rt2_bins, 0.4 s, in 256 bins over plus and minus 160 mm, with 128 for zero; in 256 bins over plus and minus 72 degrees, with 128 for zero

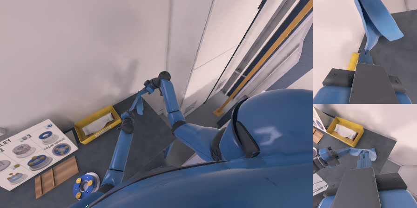R 645 -142 288, 36 60 -71, 81 -58 -8, 2. L 605 0 162, 86 -11 -50, -50 -34 -80, 2. Base. Camera 98 -28 906, 54 -22 -81, -38 -92 0

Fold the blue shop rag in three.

0 122 122 129 113 116 140 250 118 136 145 131 133 128 255 128 128 128
